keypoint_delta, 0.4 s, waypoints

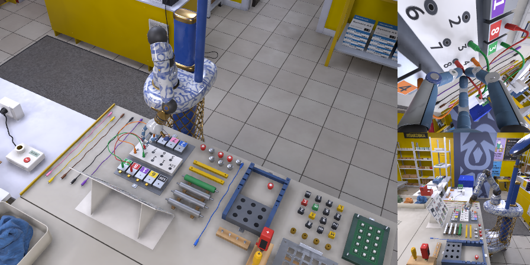R -213 1460 1314, -50 86 -14, -83 -52 -21, 7, tips 0 -11 146, 10 6 146, -10 5 146. Base. Camera 2382, 3 72 69, 100 -4 0

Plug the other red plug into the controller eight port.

R454495485591523527576542522t500500500i500501500m500500500 B500500500
